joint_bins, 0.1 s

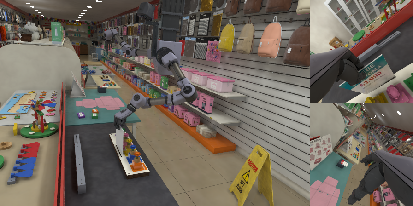R joints 78 47 50 158 94 -152, 540 -747 610, -6 -20 -98, 15 -97 19, 96, tips 15 -12 123, 26 105 124, 5 106 125, -16 106 122, -40 102 103. L joints -39 50 121 3 -46 58, 344 442 198, 7 2 -100, -96 -26 -7, 0, tips 15 -38 123, 21 -51 125, 5 -51 125, -12 -43 55, -28 -40 51. Torso joints 628. Base. Camera 309 1682 745, -14 -95 -28, -99 12 8

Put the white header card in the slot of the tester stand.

128 128 128 128 128 128 255 128 128 128 128 128 128 128 128 128 128 128 128 128 128 128 129 125 128 128 127 123 1 128 128 128 128 128 128 128 128 128 128 128 128 128 128 128 128 128 128 128
